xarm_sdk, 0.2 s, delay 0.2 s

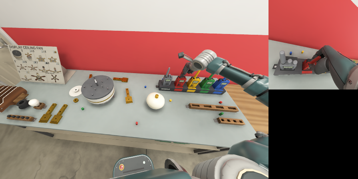R 558 -430 953, 9 12 -99, 79 -61 0, 0, tips 15 35 124, 17 58 125, 7 44 64, -10 41 57, -22 41 51. Base. Head -9 50. Camera 128 -18 1381, 63 -10 -77, -16 -99 0
arm.set_servo_cartesian([557.7, -430.4, 953.2, 179.9, -8.7, 52.5])
arm.set_gripper_position(4)
arm.move_thumb(14.8, 35.3, 123.8)
arm.move_index(16.7, 57.8, 125.5)
arm.move_middle(6.7, 43.7, 64.0)
arm.move_ring(-9.6, 41.0, 56.7)
arm.move_little(-21.7, 41.3, 51.3)
base.move(0.0, 0.0, 0.0)
head.move(-9.2, 50.1)

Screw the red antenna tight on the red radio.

arm.set_servo_cartesian([558.2, -430.4, 952.2, 180.0, -8.9, 5.4])
arm.set_gripper_position(0)
arm.move_thumb(17.5, 50.4, 118.3)
arm.move_index(18.5, 43.2, 120.1)
arm.move_middle(6.7, 44.6, 63.0)
arm.move_ring(-10.6, 43.0, 55.7)
arm.move_little(-21.4, 41.4, 50.9)
base.move(-0.1, -0.2, 0.0)
